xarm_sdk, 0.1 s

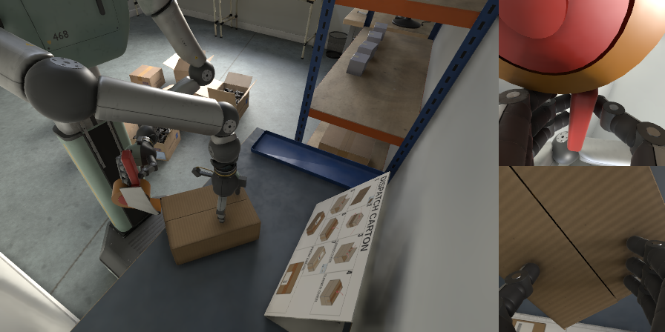R 549 29 122, -2 1 -100, -42 91 2, 90, tips 0 -54 145, 23 53 147, 0 53 146, -23 53 147. L 319 -99 212, 68 -70 20, 73 68 -11, 16, tips 0 17 144, 23 -15 147, 0 -16 146, -23 -17 146. Base. Camera 860 -330 776, -38 58 -72, 82 58 4
right.set_servo_cartesian([548.5, 28.7, 122.3, 179.1, -0.8, -155.2])
right.set_gripper_position(606)
right.move_thumb(0.0, -54.2, 145.3)
right.move_index(23.0, 52.8, 146.6)
right.move_middle(0.0, 53.4, 146.2)
right.move_ring(-23.0, 52.7, 146.9)
left.set_servo_cartesian([319.0, -99.1, 211.9, -28.9, 77.1, -75.4])
left.set_gripper_position(106)
left.move_thumb(0.0, 17.4, 143.7)
left.move_index(23.0, -14.5, 146.5)
left.move_middle(0.0, -16.0, 146.3)
left.move_ring(-23.0, -17.2, 145.9)
base.move(0.0, 0.0, 0.0)

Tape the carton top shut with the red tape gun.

right.set_servo_cartesian([549.2, 26.5, 113.7, 178.0, -1.2, -154.8])
right.set_gripper_position(614)
right.move_thumb(0.0, -55.3, 146.1)
right.move_index(23.0, 53.3, 147.2)
right.move_middle(0.0, 52.7, 145.9)
right.move_ring(-23.0, 50.6, 147.5)
left.set_servo_cartesian([310.2, -152.5, 214.7, 22.4, 75.8, -22.6])
left.set_gripper_position(8)
left.move_thumb(0.0, -11.5, 127.9)
left.move_index(23.0, 2.8, 139.0)
left.move_middle(0.0, 1.7, 138.6)
left.move_ring(-23.0, 0.6, 138.7)
